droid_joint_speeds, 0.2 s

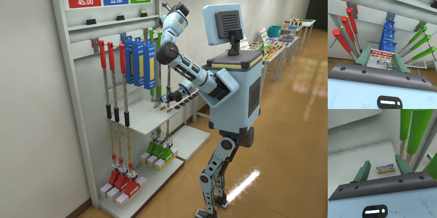R joints 78 10 -116 67 -4 -58 -63, 645 -71 86, 94 -1 -35, 0 -100 1, 70. L joints 136 35 -70 95 77 -96 -126, 467 167 727, 85 -7 -52, -8 -100 0, 59. Torso joints 517. Base. Camera -458 1434 961, 50 -73 -46, -82 -57 0

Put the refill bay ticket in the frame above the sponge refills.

[-0.03, -0.08, 0.01, -0.20, 0.00, 0.12, 0.00, 0.36, 0.32, -0.22, -0.05, -0.86, 0.04, 0.00, -0.56, 0.48, 0.000, 0.000, 0.000, 0.00]
